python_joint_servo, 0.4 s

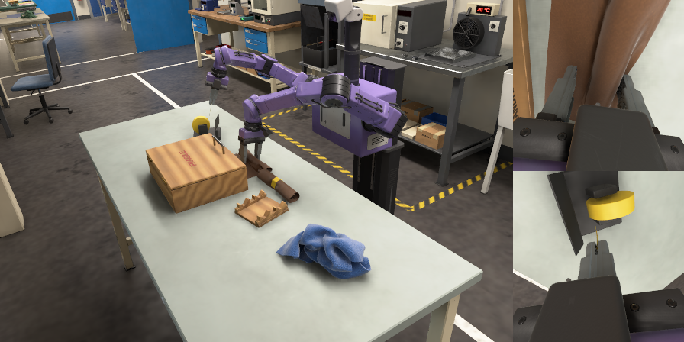R joints 140 73 65 104 -47 -119 1, 500 -408 1038, 31 -13 -94, 86 -37 34, 1. L joints 128 1 58 85 -34 -78 1, 505 -48 903, 17 1 -98, -98 -3 -17, 52. Torso joints 624. Base. Camera 1118 1264 1644, -38 -79 -48, -88 47 -8
right.servo_j([2.440, 1.275, 1.137, 1.808, -0.812, -2.082, 0.012])
right.gripper.move(0.001)
left.servo_j([2.234, 0.025, 1.011, 1.480, -0.597, -1.361, 0.025])
left.gripper.move(0.052)
torso.move(0.624)
base.move(0.000, 0.000, 0.000)

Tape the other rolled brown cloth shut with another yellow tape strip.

right.servo_j([2.439, 1.274, 1.137, 1.807, -0.811, -2.081, 0.012])
right.gripper.move(0.000)
left.servo_j([2.235, 0.026, 1.010, 1.483, -0.597, -1.360, 0.026])
left.gripper.move(0.044)
